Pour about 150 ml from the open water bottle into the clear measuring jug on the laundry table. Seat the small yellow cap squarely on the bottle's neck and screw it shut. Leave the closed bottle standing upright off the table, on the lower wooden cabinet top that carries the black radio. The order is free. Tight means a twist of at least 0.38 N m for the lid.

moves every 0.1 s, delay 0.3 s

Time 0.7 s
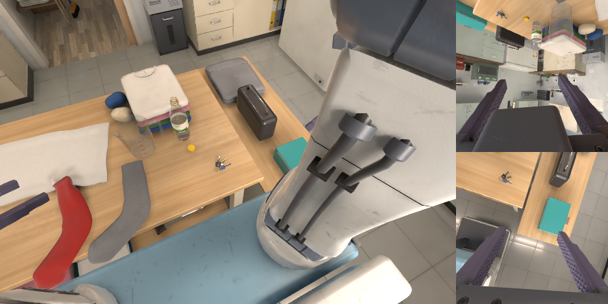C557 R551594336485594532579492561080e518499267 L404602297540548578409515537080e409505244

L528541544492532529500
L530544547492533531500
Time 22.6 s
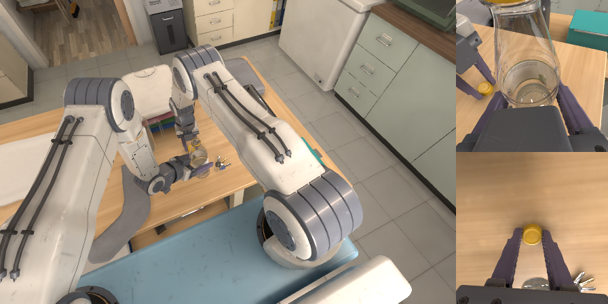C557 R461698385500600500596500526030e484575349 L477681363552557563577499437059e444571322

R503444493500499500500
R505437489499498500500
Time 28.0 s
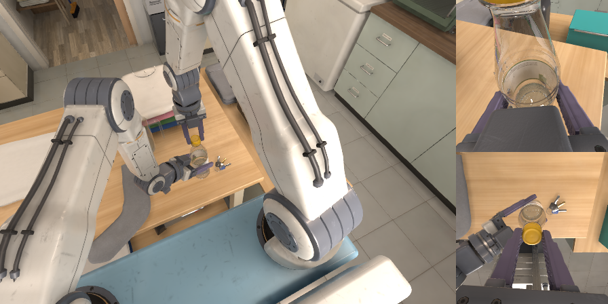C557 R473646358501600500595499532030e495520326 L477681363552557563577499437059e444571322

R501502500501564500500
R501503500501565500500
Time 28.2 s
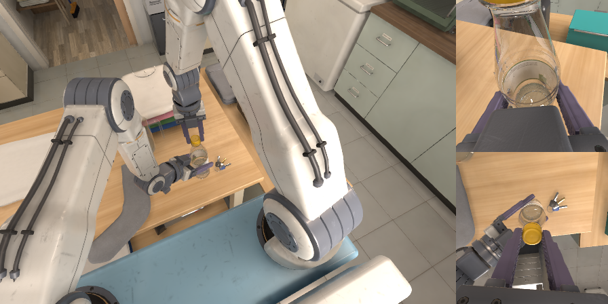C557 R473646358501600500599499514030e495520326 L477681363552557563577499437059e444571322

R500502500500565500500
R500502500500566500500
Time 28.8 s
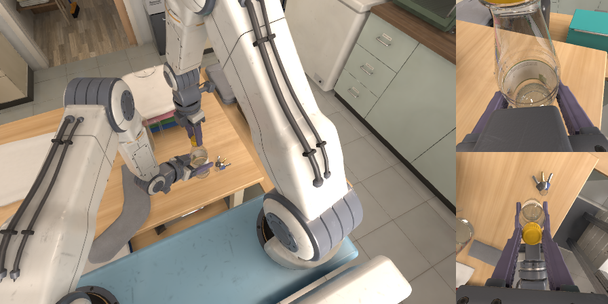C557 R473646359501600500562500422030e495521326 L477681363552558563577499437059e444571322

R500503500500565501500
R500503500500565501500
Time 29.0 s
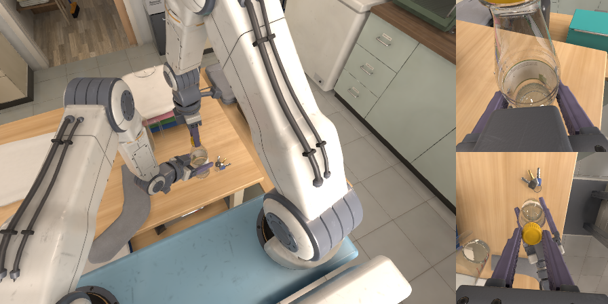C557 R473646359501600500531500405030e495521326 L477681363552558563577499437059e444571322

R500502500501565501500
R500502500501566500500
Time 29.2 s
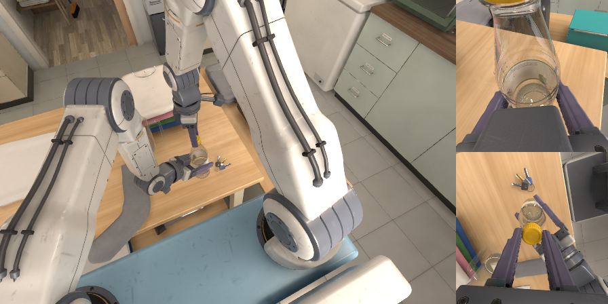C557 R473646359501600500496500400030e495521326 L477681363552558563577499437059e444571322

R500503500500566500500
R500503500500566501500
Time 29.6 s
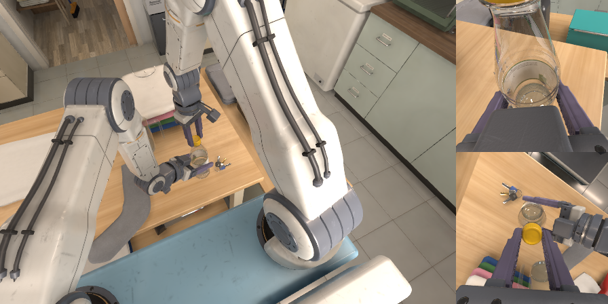C557 R473647359501600500432501427030e495521326 L477681363552557563577499437059e444571322

R500502500501565500500
R500503500500565500500
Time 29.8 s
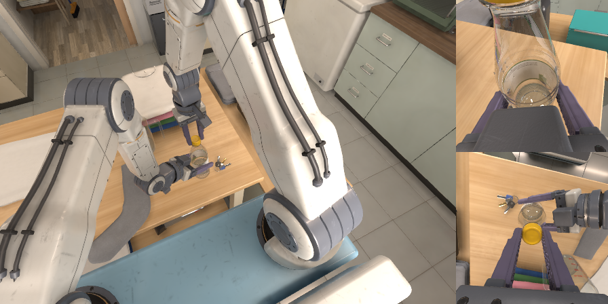C557 R473647359501600500410501456030e495521326 L477681363552557563577499437059e444571322

R500503500501564501500
R500502500501560501500
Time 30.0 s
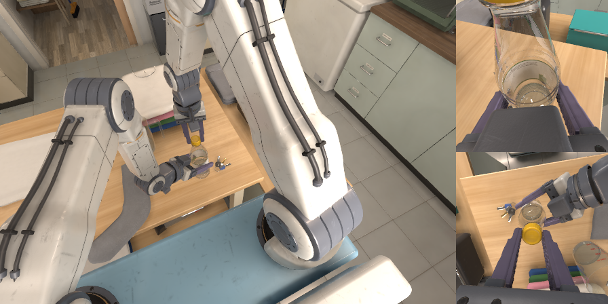C557 R473647359501600500401501490030e495521326 L477681363552557563577499437059e444571322

R500502500501556501500
R500503500500553500500
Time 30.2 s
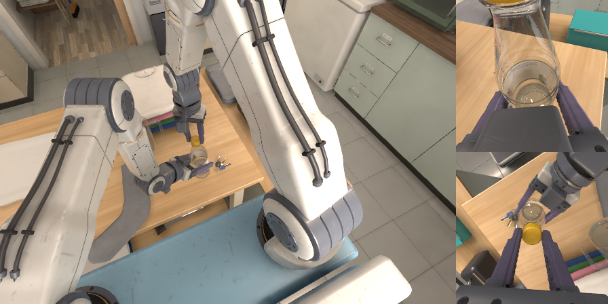C557 R473647359501600500403501525030e495521326 L477681363552557563577499437059e444571322

R500503500500552500500
R500502500501552500500
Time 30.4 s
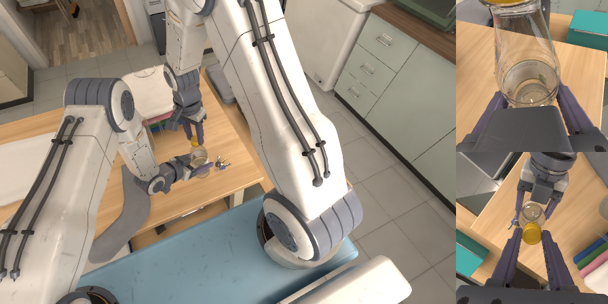C557 R473647359501600500417500556030e495521326 L477681363552557563577499437059e444571322

R500502500501550500500 L499500500500499500506
R500502500501540500500 L500500500500499500506
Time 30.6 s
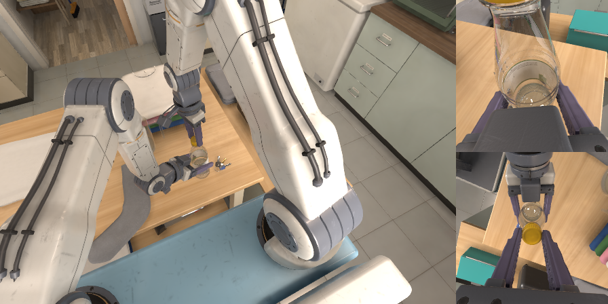C557 R473647358501600500437500577030e495521326 L477681363552557563577499436059e444571322

R500502501501531500500
R500500500500489500500 L500500500500499500500
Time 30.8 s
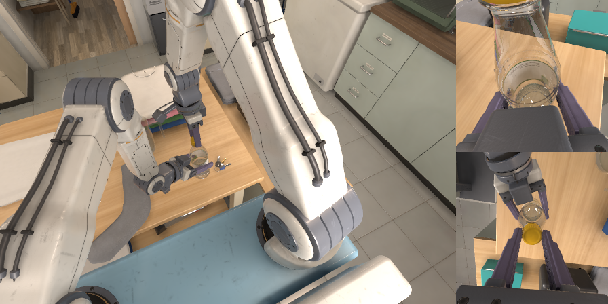C557 R473647358501600500460501592030e495521327 L477681363553557563577499436058e444571322

hold
hold
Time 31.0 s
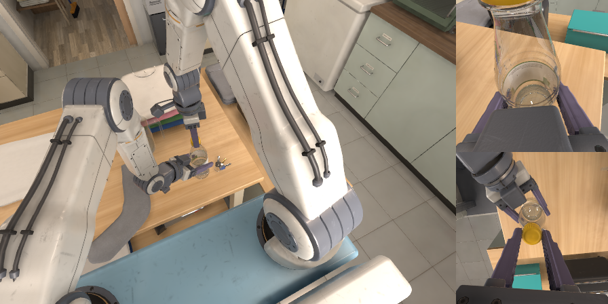C557 R473647358501600500483500598030e495521326 L477681363553557562576499435058e443571322

L501499500500501500506
hold
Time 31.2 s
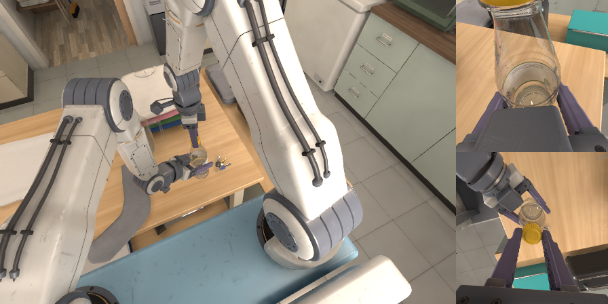C557 R473647358501600500490500599030e495521326 L477681363553557563576499435058e443571322

L501500500500503500523
hold
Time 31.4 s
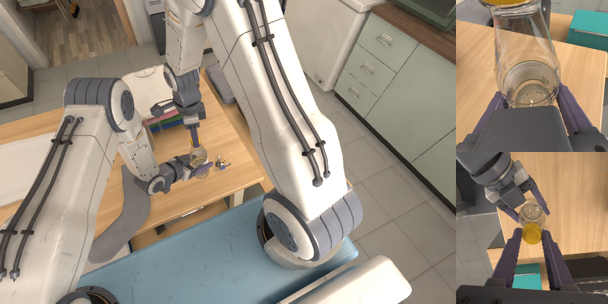C557 R473647358501600500477500597030e495521326 L477681363552557564578500437058e444571322

L500500500
hold
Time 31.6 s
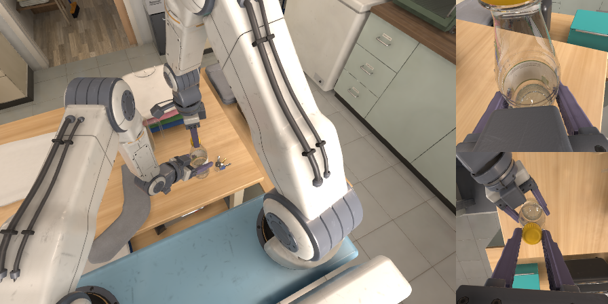C557 R473647358501600500475500597030e495521326 L477681363551558564578499438057e445571322

L500500499
L499499499
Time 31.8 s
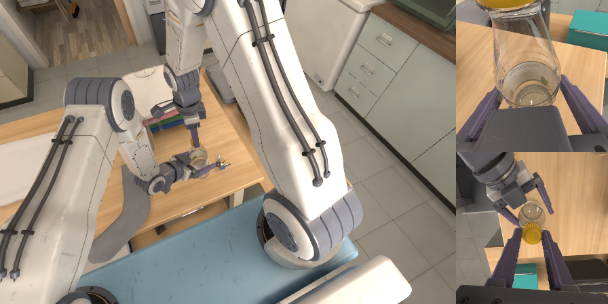C557 R473647358501600500473500596030e495521326 L477681363552557563577500436080e444571322

L495496494
L490491488
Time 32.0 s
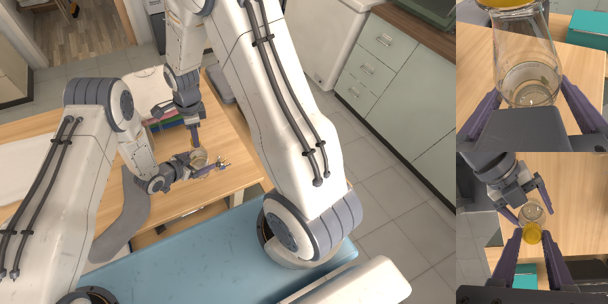C557 R473647358501600500473500596030e495521326 L477681363553557563577500436080e444571322

R500498500 L483485480
R500495500 L477480473
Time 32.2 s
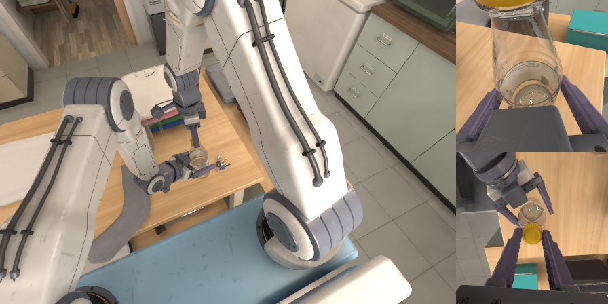C557 R473647358501600500473500596030e495521326 L477681363553557562577500436080e444571322

R502490501500501500500 L473477468
R507485504500503500500 L472476466
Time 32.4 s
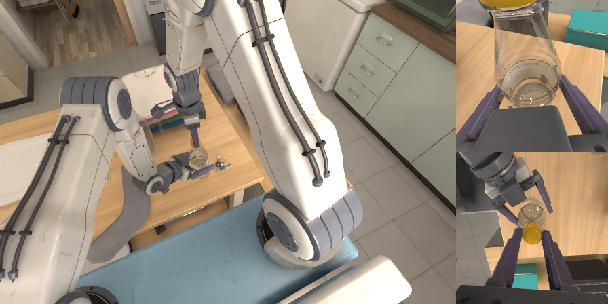C557 R473647358501600500473500596030e495521326 L476680362553558562576500436080e443570322

R516482509500505500500 L475478470
R527482515500509500500 L481483476
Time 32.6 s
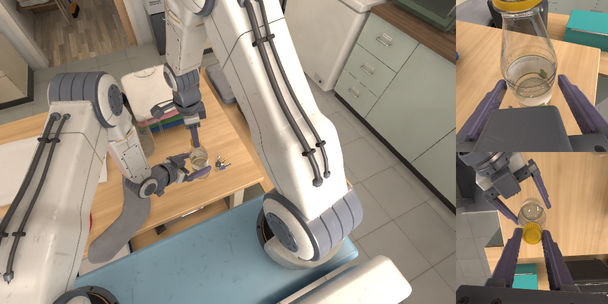C557 R473647358501600500473500596030e495521326 L473677358553558562576500436080e439567322

R538485522500512500500 L487489484
R550491528500516500500 L493494491
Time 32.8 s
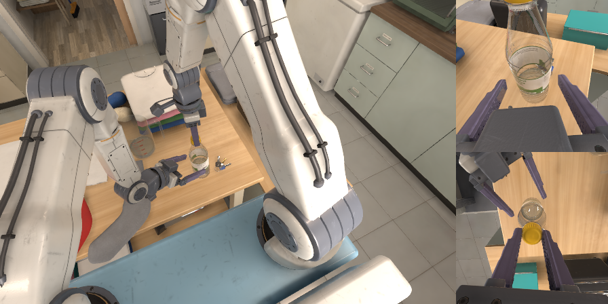C557 R474645359501600500474500597030e496520325 L468673353553558562577500436080e434564321

R558495532500519500500 L497497497
R562498535500520500500
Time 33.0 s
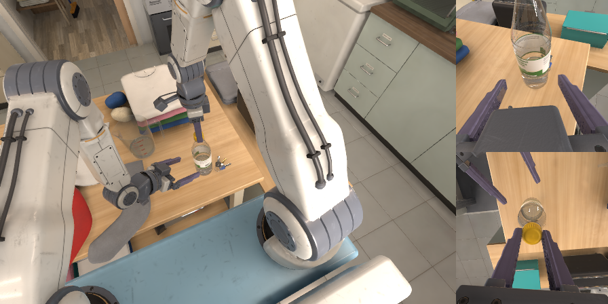C557 R477642361501600500478500597030e499518325 L465670348553558563577500436080e429561319

R564499536500521500500
R564500536500521500500
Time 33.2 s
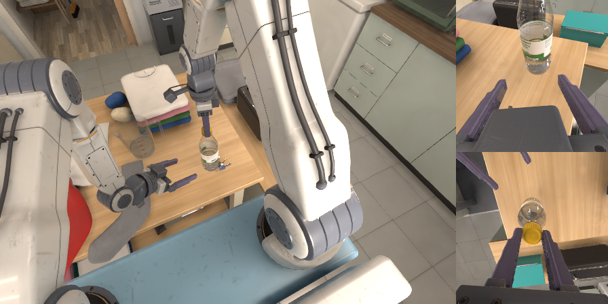C557 R484640365500600499486501599030e504517326 L463669346553557562577500436080e427560319

R565500536501521500500
R565500536500521499500
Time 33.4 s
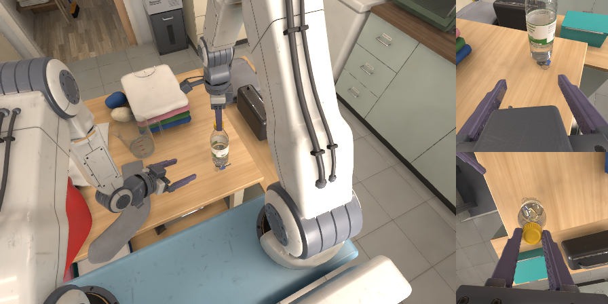C557 R494639370500600499497501600030e509517329 L463669346553557562576500436080e426560318

R564501536501521499500
R561503534500520499500
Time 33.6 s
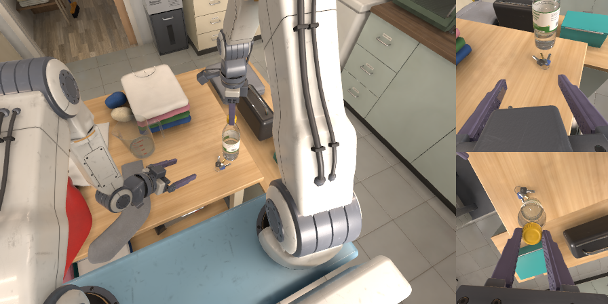C557 R504639376500600499508501600030e515518332 L463669346553557562576500436080e426560318

R554509530501518500500
R545517525500514500500
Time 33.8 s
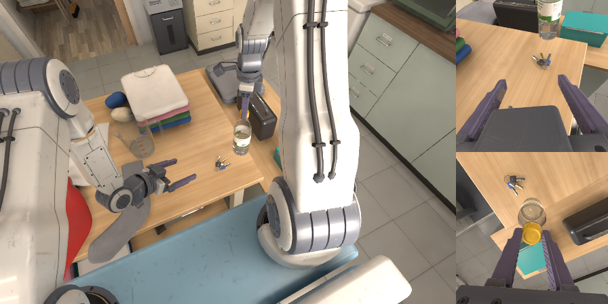C557 R515640382499600499520501598030e521520335 L463669346553557562576500436080e427560318

R533529518500510500500
R520540511500506500500
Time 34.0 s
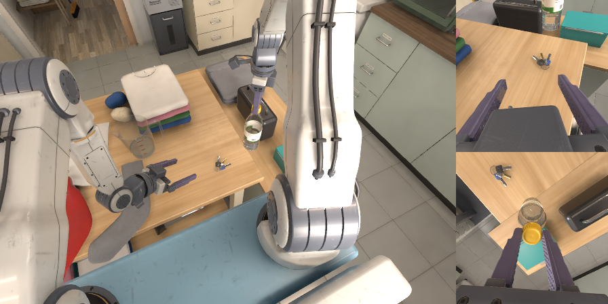C557 R525640388500600499531501595030e526522338 L463669346553557562576500436080e427560318

R510548505
R504552502501502500500
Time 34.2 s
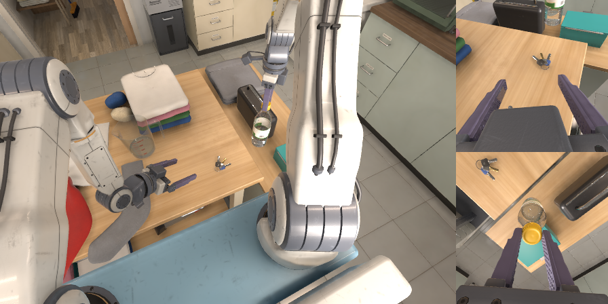C557 R533642392500600499540501592030e531526341 L463669346553557562576500436080e427560318

R501551501
R500548500
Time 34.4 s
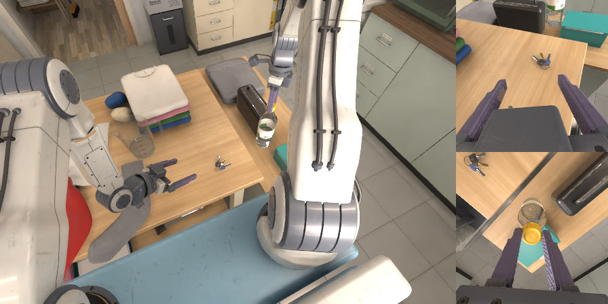C557 R537648394500600499544501590030e533531345 L463669346553557562576500436080e427560318

R500540500
R500531499
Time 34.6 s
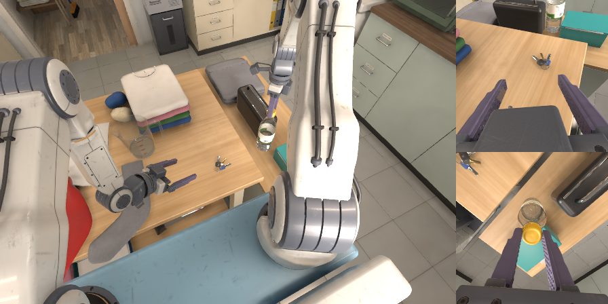C557 R538656395499600499545501590030e534536348 L463669346553557562576500436080e427560318

R500522499
R500514500
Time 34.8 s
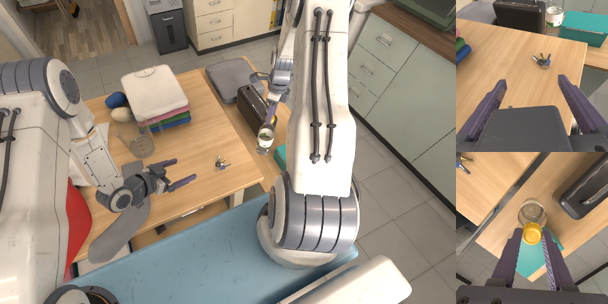C557 R538664395500600500545501589030e534542352 L463669346553557562576500436080e427560318

R500508500
hold
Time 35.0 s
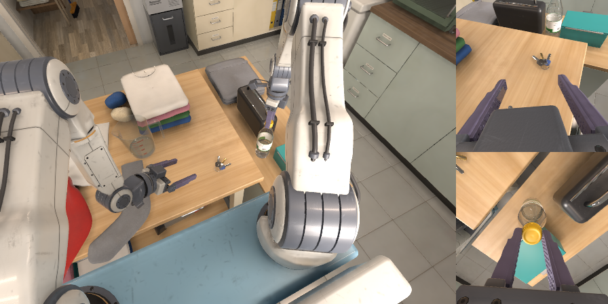C557 R538670395500600500545500589030e535546354 L463669346553557562576500436080e427560318

hold
hold
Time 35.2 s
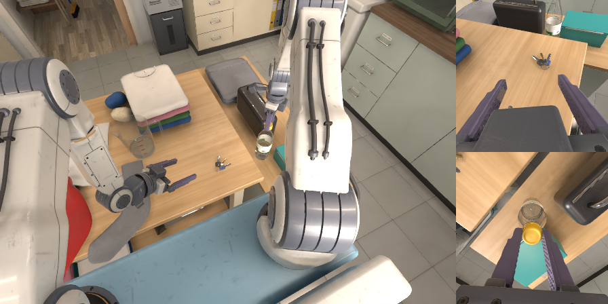C557 R538673395500600500545500589030e535548355 L463669346553557562576500436080e427560318

hold
R500501500
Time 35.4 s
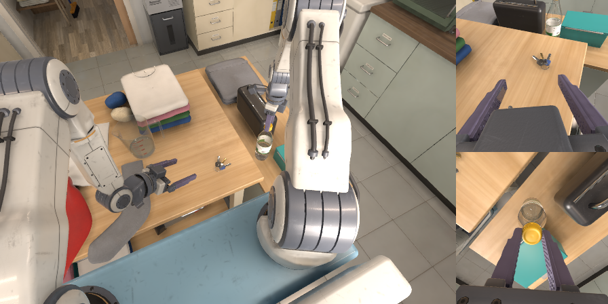C557 R538674395500600500545500589030e535549355 L463669346553557562576500436080e427560318

R500503500
R500505500
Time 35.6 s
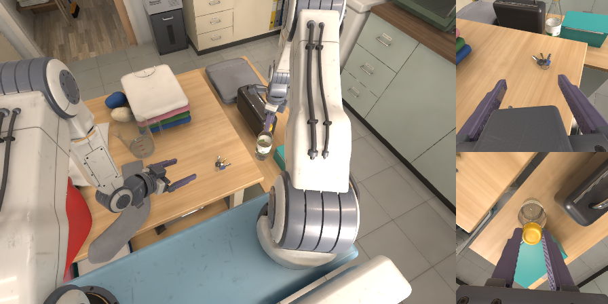C557 R538674395500600500545500589030e535549355 L463669346553557562576500436080e427560318

R500506500
R500506500
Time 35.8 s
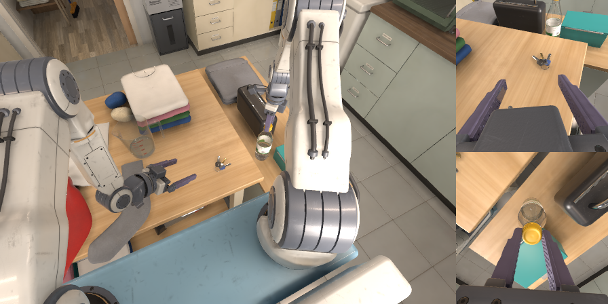C557 R538674395500600500545500589030e535549355 L463669346553557562576500436080e427560318

R500506500
R500505500
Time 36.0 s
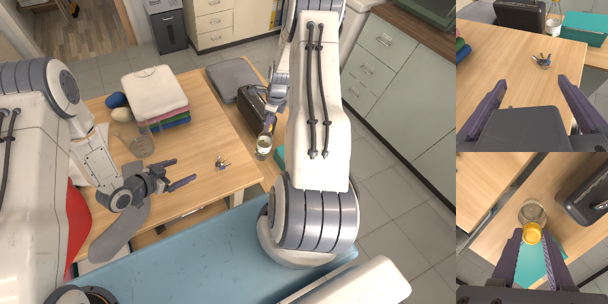C557 R538675395500600500545500589030e535550355 L463669346553557562576500436080e427560318

R500505500
R500499500
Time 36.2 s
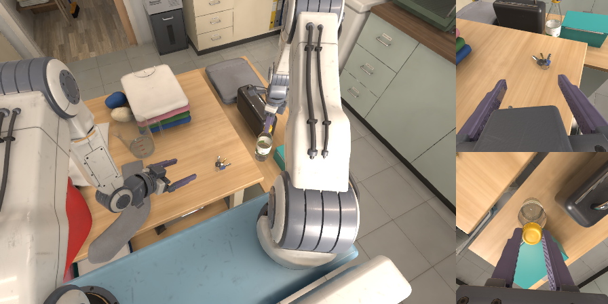C557 R538676395500600500545500589030e535551356 L463669346553557562576500436080e427560318

hold
hold
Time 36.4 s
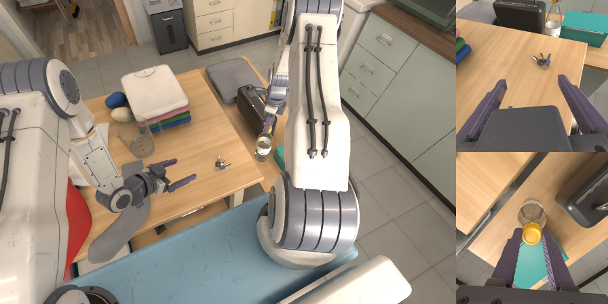C557 R538677395500600500545500589030e535551356 L463669346553557562576500436080e427560318

hold
hold
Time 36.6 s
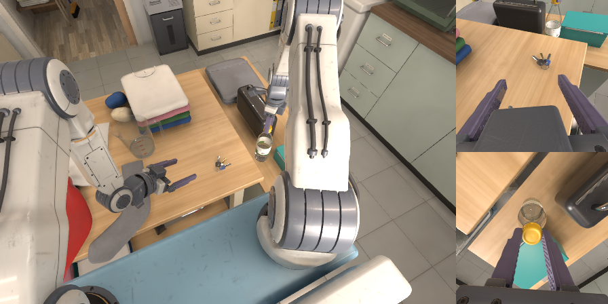C557 R538677395500600500545500589030e535551356 L463669346553557562576500436080e427560319

hold
R500500500500500500526
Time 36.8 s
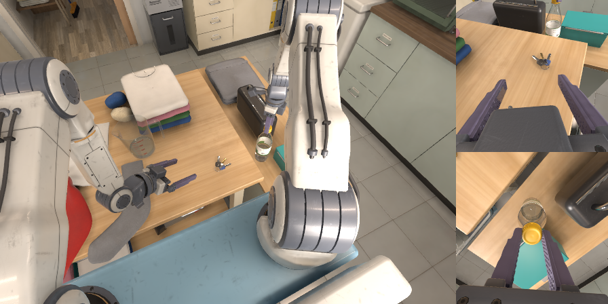C557 R538677395500600500545500589030e535551356 L463669346553557562576500436080e427560318

hold
hold
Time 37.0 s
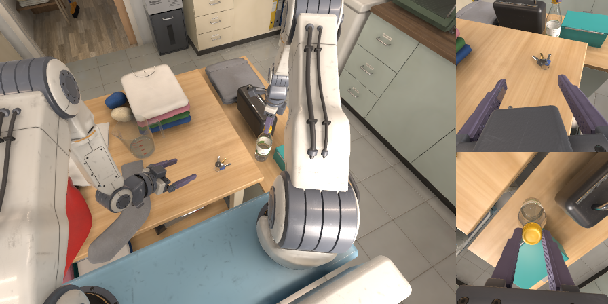C557 R538677395500600500545500589030e535551356 L463669346553557562576500436080e427560318

hold
R500498499500500500503
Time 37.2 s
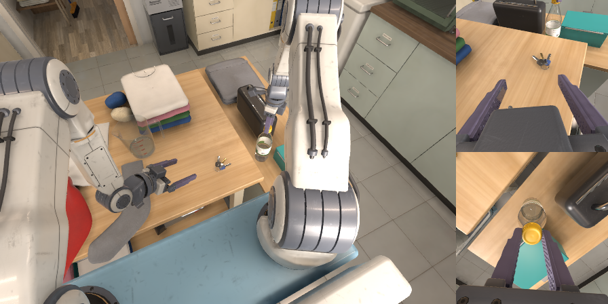C557 R538677395500600500545500589036e535551356 L463669346553557562576500436080e427560318

R500494499
R500488499500500500507
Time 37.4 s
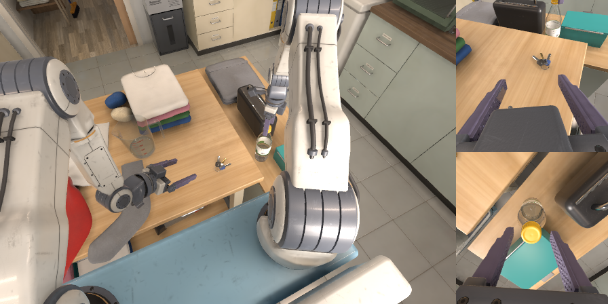C557 R538677395500600500545500589056e535551356 L463669346553557562576500436080e427560318

R500479497
R499471492500500500507
